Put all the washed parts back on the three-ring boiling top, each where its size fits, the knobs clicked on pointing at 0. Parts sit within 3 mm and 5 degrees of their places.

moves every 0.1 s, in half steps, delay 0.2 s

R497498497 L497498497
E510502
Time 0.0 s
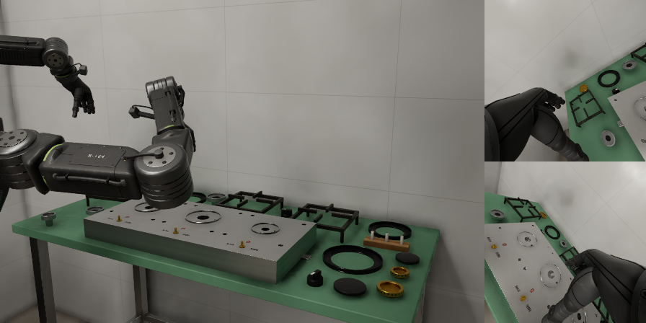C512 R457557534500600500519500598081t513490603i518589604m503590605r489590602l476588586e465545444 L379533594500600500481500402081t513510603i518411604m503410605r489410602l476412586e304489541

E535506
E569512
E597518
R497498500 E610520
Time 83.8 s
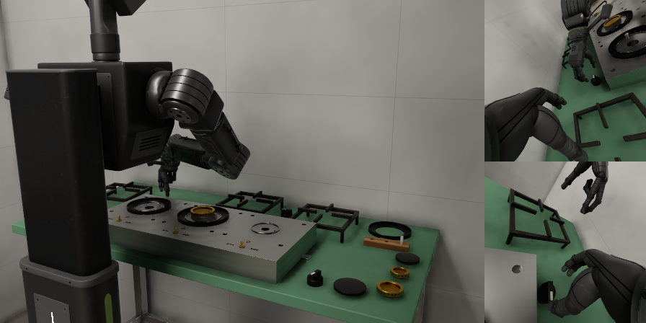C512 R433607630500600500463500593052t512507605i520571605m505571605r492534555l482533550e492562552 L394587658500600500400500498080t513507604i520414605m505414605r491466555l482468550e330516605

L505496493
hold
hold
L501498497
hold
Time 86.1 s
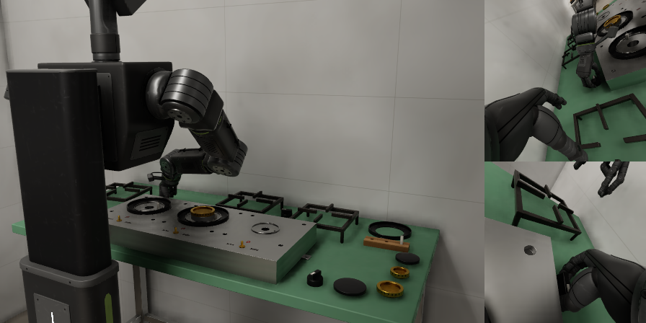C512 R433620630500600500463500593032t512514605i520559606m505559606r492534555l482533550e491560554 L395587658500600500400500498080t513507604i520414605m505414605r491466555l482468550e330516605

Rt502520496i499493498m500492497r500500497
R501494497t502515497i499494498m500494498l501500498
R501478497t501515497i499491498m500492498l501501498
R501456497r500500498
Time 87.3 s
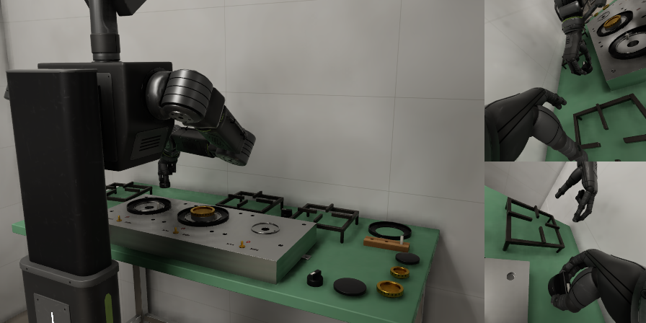C512 R433599630500600500463500593029t513516604i520558605m505558605r492533549l482534544e497554556 L395587658500600500400500498080t513507604i520414605m505414605r491466555l482468550e330516605

hold
R501496497
Rr500501499
hold
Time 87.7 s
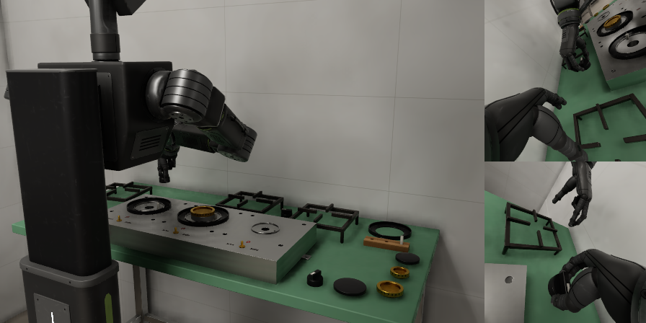C512 R433595630500600500463500593029t513516604i520558605m505558605r491534548l482535543e498551557 L395587658500600500400500498080t513507604i520414605m505414605r491466555l482468550e330516605

B499500500
B491500500
B478500500
B462499499
B451499499
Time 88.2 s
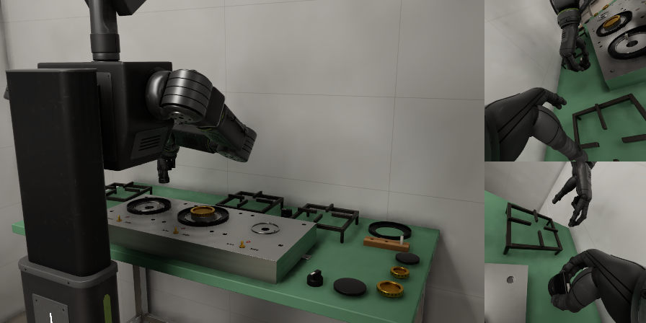C512 R432596629500600500463500593029t513516604i520558605m505558605r491535547l482535543e497551556 L394587657500600499400500498080t513507604i520414605m505414605r491466555l482468550e329516604

B445499499
R500498496500502500500 B445499500
B450499500
B462500499
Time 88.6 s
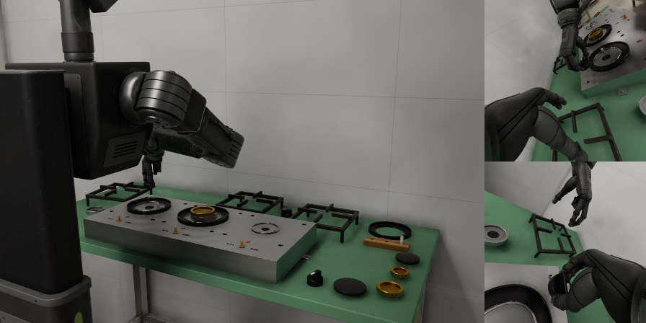C512 R422595609500600501464500593029t513516604i520558605m505558605r491535547l482535543e488551539 L384586636500600500400500498080t513507604i520414605m505414605r491466555l482468550e320516586

B477500499
hold
hold
hold
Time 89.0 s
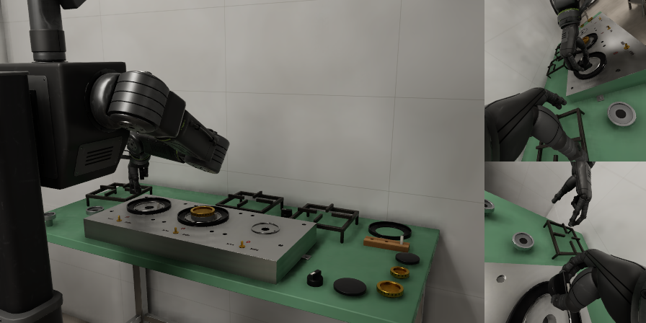C512 R415595596500600500464500593029t513516604i520558605m505558605r491535547l482535543e480551524 L377586624500600500400500498080t513507604i520414605m505414605r491466555l482468550e313516573

hold
hold
L497494490
hold
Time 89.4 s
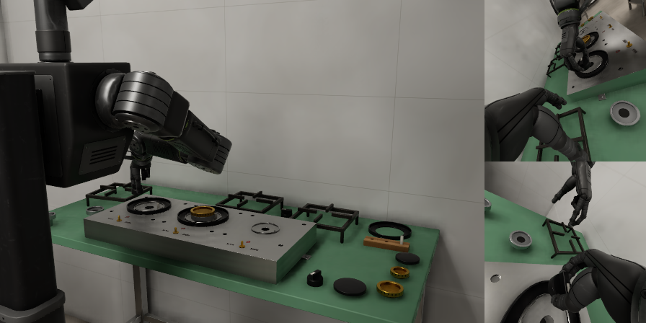C512 R416596598500600500464500593029t513516604i520558605m505558605r491535547l482535543e480551524 L378587625500600500400500498080t513507604i520414605m505414605r491466555l482468550e313516572

hold
R507500489500492500500
R514498476500484500500 L501498497
R524496458500472500500
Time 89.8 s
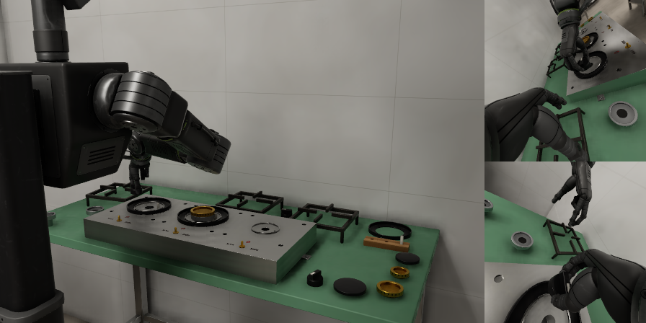C512 R415595597500600500464500593029t513516604i520558605m505558605r491535547l482535543e480551524 L378587625500600500400500498080t513507604i520414605m505414605r491466555l482468550e313516572

R532496447500462500500
R538498439500456500500
R543500434500450500500
R543500431500448500500
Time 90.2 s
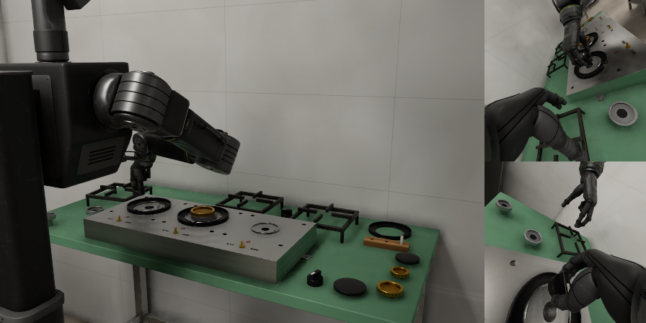C512 R419595591500600500450500587029t513516604i520558605m505558605r491535547l482535543e486551521 L378586625500600500400500498080t513507604i520414605m505414605r491466555l482468550e312516572

R544498428498446501500
R544498428498446501500
R544498428498446501500
R544498428500446500500
